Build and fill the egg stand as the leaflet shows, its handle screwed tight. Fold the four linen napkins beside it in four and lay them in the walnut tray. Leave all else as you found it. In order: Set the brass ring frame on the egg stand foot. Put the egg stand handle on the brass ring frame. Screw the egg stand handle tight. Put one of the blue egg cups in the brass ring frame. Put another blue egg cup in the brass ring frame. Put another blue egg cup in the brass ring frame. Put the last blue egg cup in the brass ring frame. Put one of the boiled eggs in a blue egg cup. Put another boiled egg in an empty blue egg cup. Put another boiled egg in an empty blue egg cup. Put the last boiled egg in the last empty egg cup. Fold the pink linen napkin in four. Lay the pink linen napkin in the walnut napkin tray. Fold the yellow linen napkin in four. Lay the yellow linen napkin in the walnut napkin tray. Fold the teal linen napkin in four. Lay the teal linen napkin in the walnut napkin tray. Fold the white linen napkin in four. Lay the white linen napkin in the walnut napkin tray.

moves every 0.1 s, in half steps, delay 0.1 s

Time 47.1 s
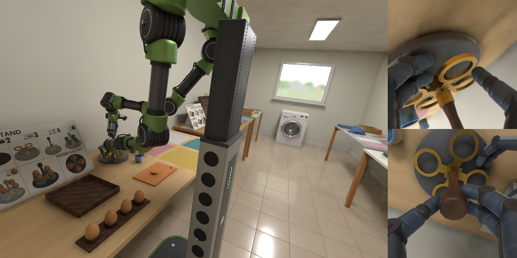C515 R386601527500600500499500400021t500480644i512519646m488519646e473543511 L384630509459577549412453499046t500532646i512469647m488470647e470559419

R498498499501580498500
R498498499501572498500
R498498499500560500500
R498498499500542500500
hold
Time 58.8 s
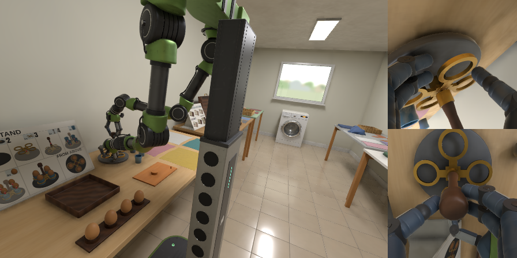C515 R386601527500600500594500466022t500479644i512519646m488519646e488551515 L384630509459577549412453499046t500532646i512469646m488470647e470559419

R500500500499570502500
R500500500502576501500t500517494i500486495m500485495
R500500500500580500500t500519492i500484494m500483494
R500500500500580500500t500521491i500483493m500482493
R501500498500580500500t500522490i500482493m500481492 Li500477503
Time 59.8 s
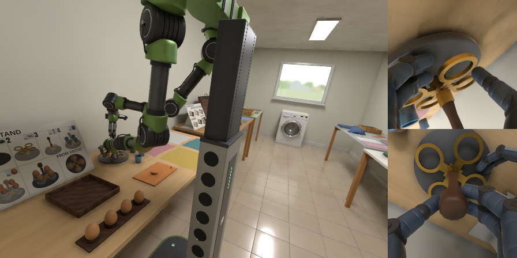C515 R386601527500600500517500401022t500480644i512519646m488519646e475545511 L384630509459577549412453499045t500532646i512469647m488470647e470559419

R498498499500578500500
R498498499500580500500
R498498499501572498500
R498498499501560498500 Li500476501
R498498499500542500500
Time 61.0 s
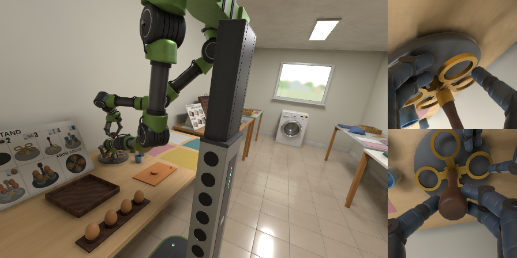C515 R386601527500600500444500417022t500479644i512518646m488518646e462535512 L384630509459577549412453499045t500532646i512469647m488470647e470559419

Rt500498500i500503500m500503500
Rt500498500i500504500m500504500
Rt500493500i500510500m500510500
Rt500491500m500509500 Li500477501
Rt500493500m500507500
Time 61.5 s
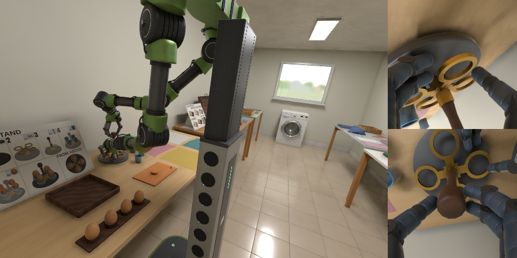C515 R386601527500600500444500417032t500474645i512523646m488523646e462535512 L384630509459577549411454499046t500532646i512469647m488470647e470559419

Rt500498500
Rm500502500
R502500501500492500500i500501500
R502500501500476500500
R502500501500450500500
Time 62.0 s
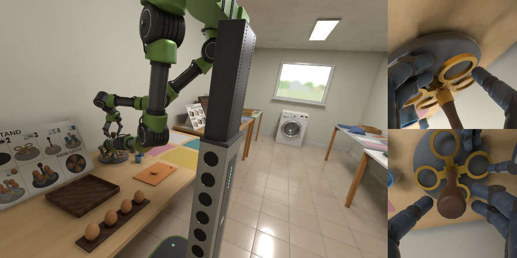C515 R386601527500600500446500416044t500468645i512530646m488530646e462535512 L384630509459577550411453499046t500532646i512469646m488470647e470559419

R502500501500424500500
R502500501500406500500
R503500499500398500500
R503498499500396500500
R502498501502396501500
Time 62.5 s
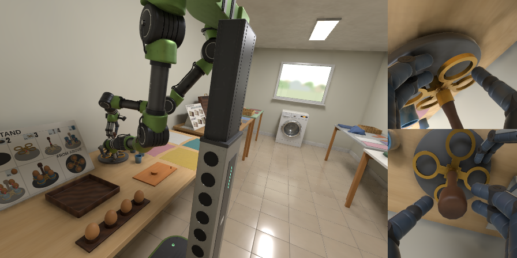C515 R386601527500600499502499400045t500468645i512530646m488530646e471542511 L384630509459577550412453499046t500532646i512469646m488470647e470559419

R502500501502396501500
R502500501502396501500
R502500501499394502500
R501498503499394502500
R501500503499404502500
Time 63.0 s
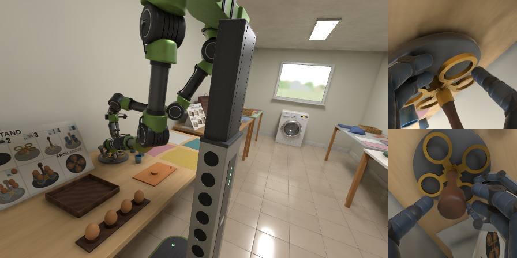C515 R386601527501600500571499430045t500468645i512530646m488530646e483549513 L384630509459577550412453499046t500532646i512469646m488470647e470559419

R501500503501422503500
R500500500501446503500
hold
R500498500500488500500
hold
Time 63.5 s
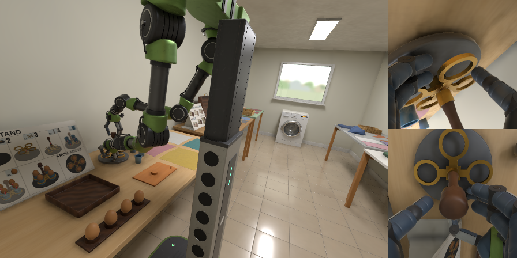C515 R386601527500600500595500468045t500468645i512530646m488530646e488551515 L384630509459577549412453499046t500532646i512469646m488470647e470559419

Rt500504500i500495500m500495500 Li500478502
R502500501
Rt500504500
Rt500504500i500496500m500495500
Rt500504500i500496500m500495500
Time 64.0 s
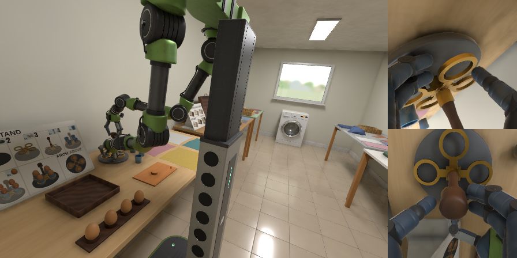C515 R386601527500600500595500469036t500472645i512526646m488526646e488551515 L384630509459577549412453499046t500532646i512469646m488470647e470559419

Ri500496500
Rt500504500i500496500m500495500
Ri500496500m500495500
Rt500504500i500496500
Rt500499500i500496500m500501500
Rt500507498i500494498m500493498
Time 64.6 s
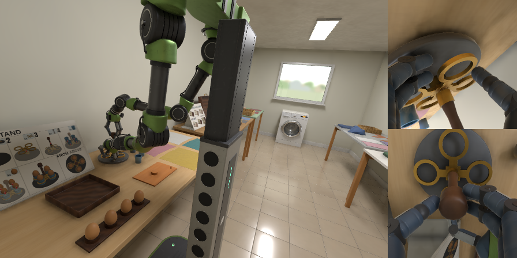C515 R386601527500600500595500469025t500477645i512520647m488520647e488551515 L384630509459577549412453499046t500532646i512469646m488470647e470559419

Rt500516494i500488496m500486495
Rt500518493i500487495m500485495
Rt500515494i500489496m500487495
R500500500500508500500t500515495i500488496m500486496
R500500500500522500500
R500500500500542500500
R500500500500564500500
R500500500500580500500t500516494i500487496m500485495
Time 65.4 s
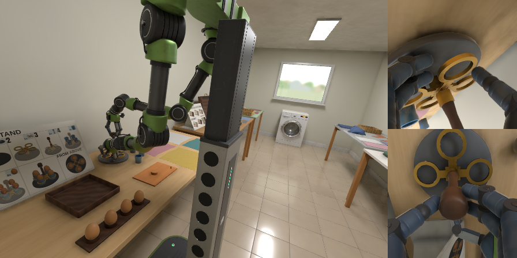C515 R386601527500600500591500459022t500479644i512519646m488519647e487551514 L384630509459577549412453499046t500532646i512469646m488470647e470559419

R500500500500588500500t500519493i500485495m500483494
R500500500502590501500t500521491i500483494m500481493
R500500500502590501500t500522490i500483493m500481492
R501500498502592501500
R500500500500592500500t500522491
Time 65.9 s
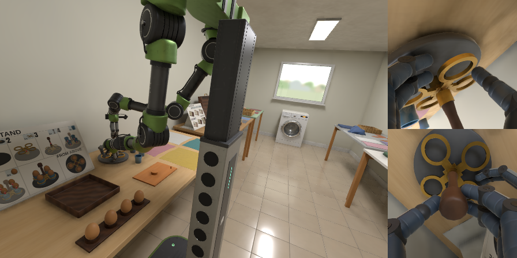C515 R386601527500600500552500414022t500480644i512519646m488519647e481548512 L384630509459577549412453499046t500532646i512469646m488470647e470559419

R498500499501592498500
R498498499501590498500
R498498499501590498500
R498498499500590500500
R498498499500582500500
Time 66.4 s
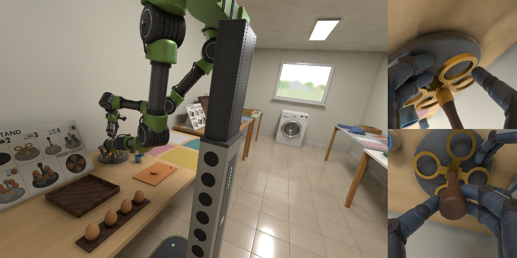C515 R386601527500600500488500401021t500480644i512518646m488519646e470541511 L384630509459577549412453499046t500532646i512469646m488470647e470559419

R498498499500568500500
R498498499500548500500
hold
hold
hold
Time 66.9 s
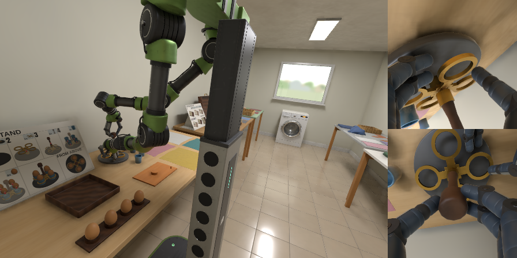C515 R386601527500600501445500416021t500480644i512518646m488518646e462535512 L384630509459577549412453499046t500532646i512469646m488470647e470559419

hold
Rt500511496i500491497m500490497
Rt500499500i500499500m500499500
Rt500499500i500502500m500501500
Rt500498500i500503500m500503500
Rt500498500i500504500m500504500
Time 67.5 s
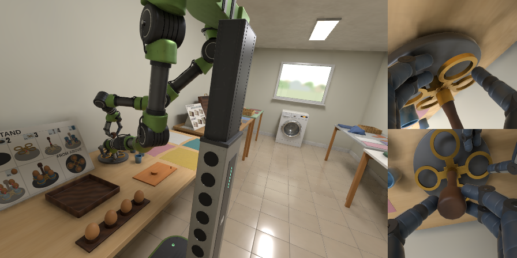C515 R386601527500600500444500417026t500476645i512520646m488519647e462535512 L384630509459577550412453499046t500532646i512469646m488470647e470559419

Rt500493500i500509500m500510500
Rt500491500i500509500m500509500
Rt500493500m500507500
Rt500498500
Li500478503
